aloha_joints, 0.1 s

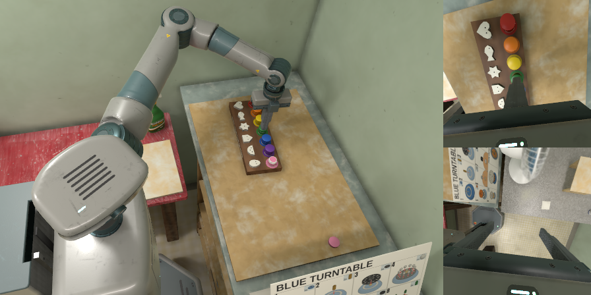R joints 14 134 11 97 138 -107 13, 343 -495 1341, 0 0 -100, 0 -100 0, 128. L joints 115 60 -122 102 -80 77 123, 575 422 936, 0 0 -100, 100 -7 0, 0. Torso joints 667. Base. Camera 167 -302 1888, 19 56 -81, 97 -24 6
[2.000, 1.051, -2.135, 1.783, -1.401, 1.347, 2.153, 0.00, 0.246, 2.334, 0.188, 1.694, 2.407, -1.859, 0.229, 1.00, 0.667, 0.000, 0.000, 0.000]

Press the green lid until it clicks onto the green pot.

[1.966, 1.048, -2.146, 1.775, -1.416, 1.314, 2.151, 0.01, 0.235, 2.338, 0.192, 1.689, 2.409, -1.857, 0.228, 1.00, 0.666, 0.000, 0.000, 0.000]
